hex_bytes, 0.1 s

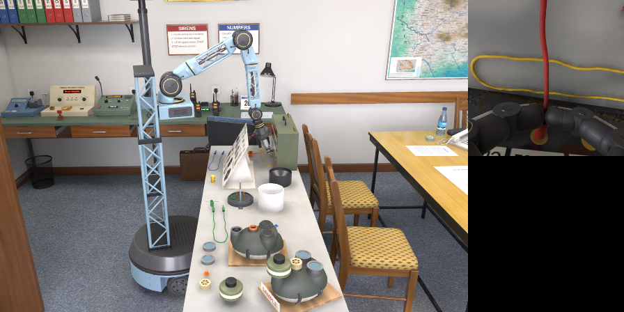R 209 956 2525, 31 95 4, -13 0 99, 0, tips 0 -14 159, 30 113 166, 0 9 160, -30 113 166. Camera 1024, -1 36 93, 100 2 0

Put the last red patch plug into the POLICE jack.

7D97FA814800800800FFB800800800800800800800800800800800800
